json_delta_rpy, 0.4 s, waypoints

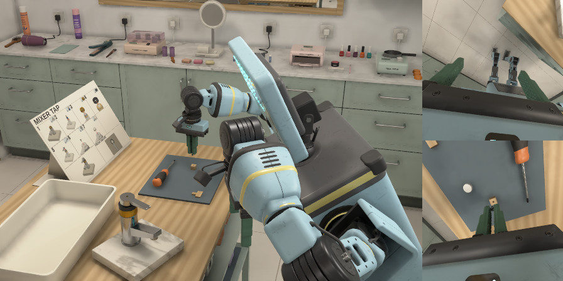R 335 -582 953, 2 0 -100, 85 -53 1, 7. L 324 208 1182, 0 0 -100, 0 -100 0, 110. Base. Camera 516 1082 1825, -13 -89 -45, -99 16 -1

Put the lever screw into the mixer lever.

{"right": {"position": {"x": 33.4, "y": 61.6, "z": 69.2}, "rotation": {"roll": 0.0, "pitch": 0.4, "yaw": 26.6}, "grip": 0.00}, "left": {"position": {"x": 0.2, "y": 0.2, "z": -0.1}}, "base": {"forward": -0.5, "left": -0.1, "turn_left": 0.0}}
